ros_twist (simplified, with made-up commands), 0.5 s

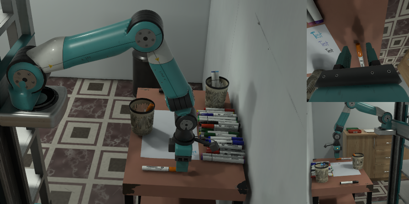R 684 -80 40, 0 0 -100, 0 -100 0, 42. Camera 619 -1067 949, -3 83 -56, 100 5 2

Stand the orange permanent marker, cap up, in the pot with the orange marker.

twist: {linear: {x: 0.010, y: 0.001, z: -0.040}, angular: {x: 0.00, y: 0.00, z: 0.00}}
gripper: {position: 0.042}
